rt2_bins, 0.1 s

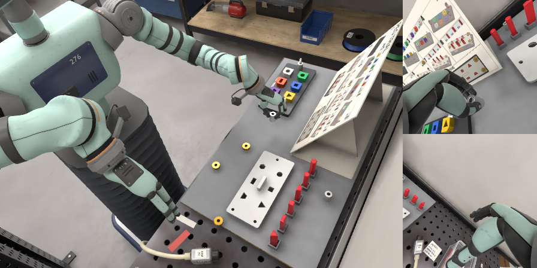R 525 -111 367, 0 0 -100, 100 0 0, 81, tips 13 -10 103, 18 89 104, 3 89 105. L 468 372 95, 0 0 -100, -89 -45 0, 13, tips 13 -27 104, 18 -52 105, 3 -53 105. Base. Camera 823 -190 866, -51 38 -78, 75 64 -18

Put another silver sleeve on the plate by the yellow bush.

0 128 128 128 128 128 128 0 128 128 128 128 128 128 128 128 128 126 145 133 128 128 123 255 128 126 128 128 129 128 128 128 128 128 128 128
